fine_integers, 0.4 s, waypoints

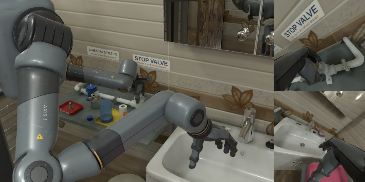R 389 -425 216, 0 1 -100, 100 0 0, 96, tips 17 -13 122, 29 106 123, 6 107 125, -18 107 121. L 567 183 68, 0 2 -100, -73 -68 -1, 38, tips 16 -21 123, 26 -75 124, 6 -74 124, -13 -41 60. Base. Camera -158 -917 819, 48 74 -48, 82 -57 -5
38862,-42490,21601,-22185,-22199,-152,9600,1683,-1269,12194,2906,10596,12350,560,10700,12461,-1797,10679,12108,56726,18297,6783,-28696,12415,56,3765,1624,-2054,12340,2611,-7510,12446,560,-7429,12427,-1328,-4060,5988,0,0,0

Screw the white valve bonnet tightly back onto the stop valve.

38966,-42424,21578,-22214,-22215,4,9600,1682,-1267,12195,2905,10594,12350,560,10698,12462,-1797,10676,12109,56726,18297,6583,-21055,23212,47,2296,1927,-4502,11691,2511,-6164,12198,560,-6284,12132,-1334,-4199,5685,-4,5,-2
